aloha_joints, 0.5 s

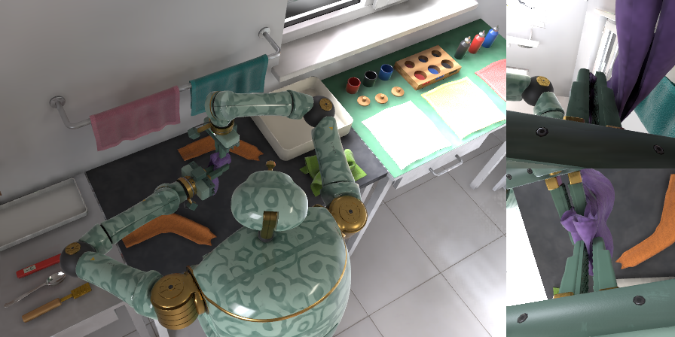R joints 116 23 -80 98 151 -128 24, 469 -69 261, 0 1 -100, 99 17 0, 7. L joints 83 38 -89 118 110 0 142, 455 -72 203, 17 -98 -5, 99 17 -1, 5. Torso joints 244. Base. Camera -289 329 1451, 46 -32 -83, -49 -87 6
[1.441, 0.664, -1.551, 2.059, 1.918, -0.008, 2.485, 0.05, 2.019, 0.403, -1.399, 1.715, 2.641, -2.241, 0.421, 0.06, 0.244, 0.000, 0.000, 0.000]

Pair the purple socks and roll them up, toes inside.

[1.448, 0.663, -1.557, 2.060, 1.918, -0.004, 2.485, 0.00, 1.983, 0.365, -1.402, 1.639, 2.594, -2.250, 0.374, 0.03, 0.244, 0.000, 0.000, 0.000]
